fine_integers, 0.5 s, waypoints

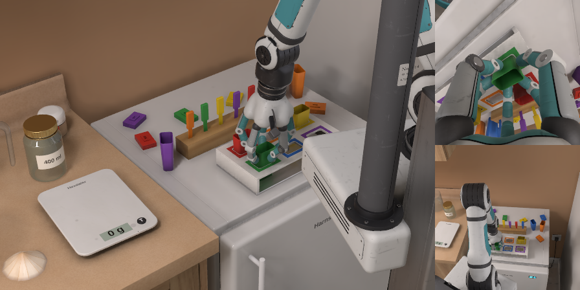R 411 199 80, 7 6 -100, 92 38 9, 36, tips 0 -25 147, 34 -11 146, 16 21 146, -15 21 146, -31 -10 146. Base. Camera -811 638 1001, 79 -22 -57, -27 -96 -1
41060,19888,7977,17317,25873,1434,3561,0,-2522,14681,3357,-1097,14613,1564,2139,14606,-1481,2101,14580,-3061,-981,14618,0,0,0

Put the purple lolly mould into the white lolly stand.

44478,26075,14201,13000,28319,951,6108,0,-3922,14581,4249,-1397,14720,2264,3139,14606,-2223,3117,14686,-3998,-1299,14715,-42,22,0
